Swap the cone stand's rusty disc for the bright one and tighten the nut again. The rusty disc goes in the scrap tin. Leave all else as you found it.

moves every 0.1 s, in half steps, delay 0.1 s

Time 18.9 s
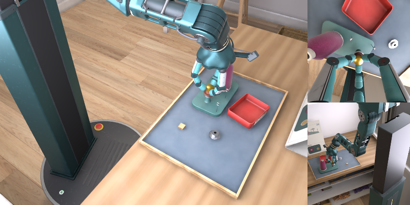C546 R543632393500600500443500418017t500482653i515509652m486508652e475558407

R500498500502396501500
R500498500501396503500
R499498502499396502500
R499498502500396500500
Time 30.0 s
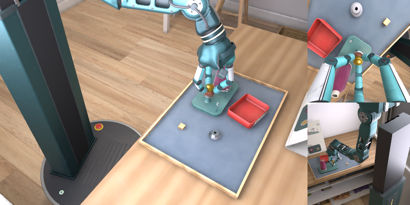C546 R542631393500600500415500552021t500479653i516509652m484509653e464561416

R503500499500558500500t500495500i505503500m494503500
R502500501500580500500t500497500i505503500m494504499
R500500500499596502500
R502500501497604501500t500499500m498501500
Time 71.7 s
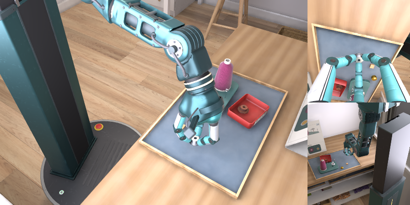C546 R528634351500600500438500579016t500483652i516509653m488507653e468560405

R509458527500492500500
R516454547500490500500
R522460566500488500500
R528470582502486501500
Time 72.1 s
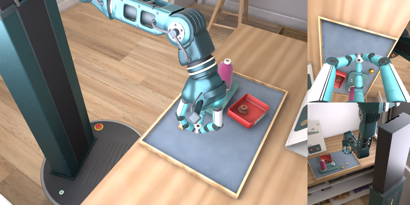C546 R530626356500600499434501575016t500483652i516509653m488507653e465561408

R530480589502486501500
R531486591500486500500
R529494591502486501500
R529500586503488499500
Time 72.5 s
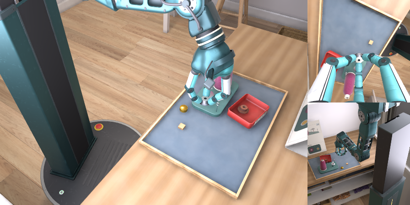C546 R537621375500600499427501568016t500483652i516509653m488507653e463561414

R526510577503488499500
R521518562500490500500
R513524537500494500500
R505526515503496499500
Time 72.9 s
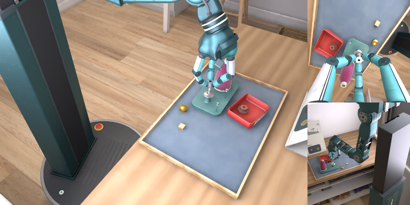C546 R542623392500600499421500561016t500483652i516509653m488507653e464562416

R501516503
hold
hold
hold
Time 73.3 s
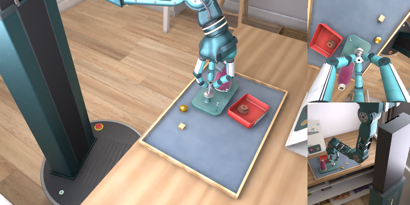C546 R543626394500600500420500560016t500483652i516509653m488507653e464561416

hold
R500502500
R500506500
R500510500
R500510500
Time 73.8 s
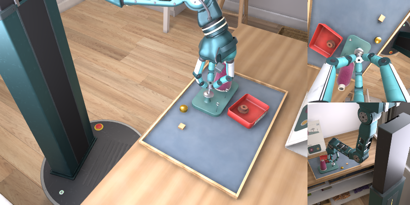C546 R543627394501600500420500560016t500483652i516509653m488507653e464561416

R499510502
R500510500
R500510500
R500510500
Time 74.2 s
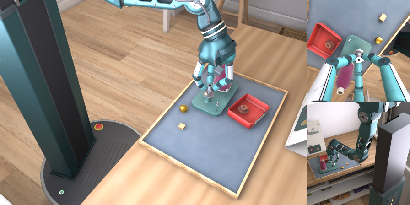C546 R543629394501600500420500560016t500483652i516509653m488507653e464561416

R500510500
R500510500
R500510500
R500510500
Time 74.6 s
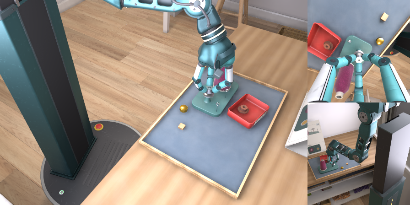C546 R543632394501600500420500560016t500483652i516509653m488507652e465561416

R500508500
hold
hold
Rt500503499i494496497m506497497
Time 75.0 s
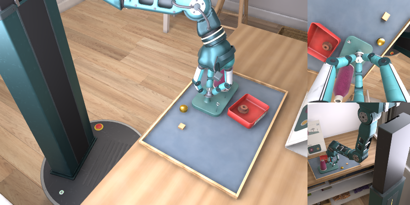C546 R543633394501600500420500560016t500483652i516509653m488507652e465561416

Rt500501500i498499499m502499499
Rt500499500i501500500m499500500
R498498499t500499500i501501500m499501500
R498496499t500498500i502501500m498501500
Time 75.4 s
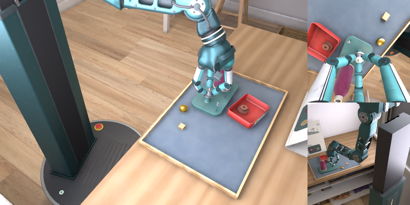C546 R543633394501600500420500560017t500482652i517510653m487507653e465561416

R500492500t500498500i503502500m498501500
R500482500t500494500i505503500m494504500
R500470500t500490500i508505500m489507500
R493464497t500492500i506503500
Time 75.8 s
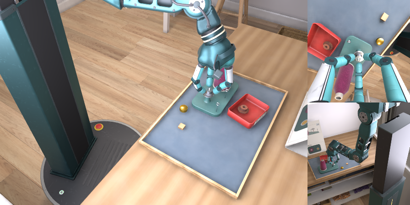C546 R543631394501600500420500560024t500479652i520511653m485509653e464561416

R481464493
R463482486
R446506479
R437530475
